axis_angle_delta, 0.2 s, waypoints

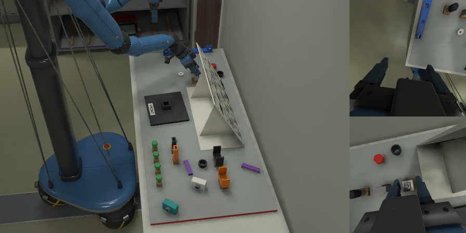R 590 58 84, 57 -1 -82, 0 -100 0, 40. L 411 355 232, 0 0 -100, 0 -100 0, 94. Base. Camera 257 -1551 1348, 10 71 -70, 99 -13 0

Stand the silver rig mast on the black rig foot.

right position: -0.1 0.0 0.1; rotation: 0.80 -0.08 0.59 0.1
left position: 0.0 0.0 0.0; rotation: 0.03 -1.00 0.00 0.1
base: 0.0 0.0 0.0
